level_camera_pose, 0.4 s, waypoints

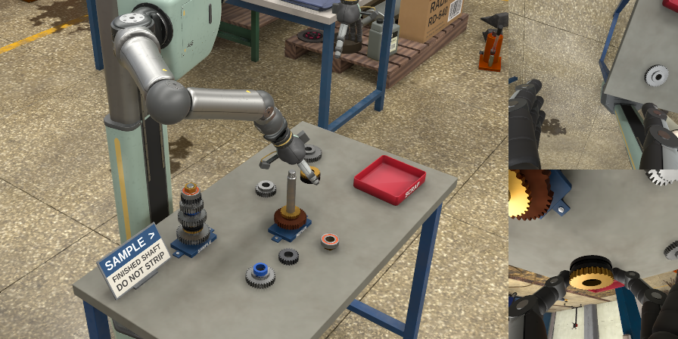R 156 1113 1638, 51 84 19, -34 -1 94, 49, tips 0 -37 145, 23 104 128, 0 30 146, -23 103 128. L 300 943 2131, 0 100 0, -43 0 -91, 126, tips 0 76 145, 23 -74 147, 0 -74 147, -23 -74 147. Base. Camera 2048, 0 56 83, 100 0 0
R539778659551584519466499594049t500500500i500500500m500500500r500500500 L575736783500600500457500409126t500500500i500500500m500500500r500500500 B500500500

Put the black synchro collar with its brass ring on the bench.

R544798668551584519466499594035t500526493i500499500m500461484
